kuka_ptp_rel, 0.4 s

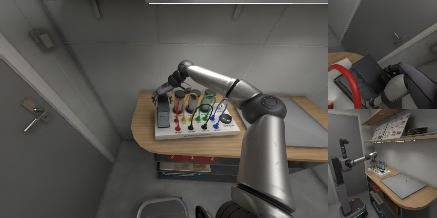R joints 111 36 72 74 -41 -68 -59, 544 -54 1016, 0 1 -100, 4 100 1, 70, tips 12 -2 105, 17 81 106, 3 80 106, -10 81 103. Torso joints 734. Base. Head -7 47. Camera 131 -11 1407, 68 -8 -73, -12 -99 0

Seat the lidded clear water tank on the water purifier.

PTP_REL {A1 1.17, A2 -0.65, A3 2.75, A4 -2.06, A5 -0.53, A6 -3.65, A7 1.71}
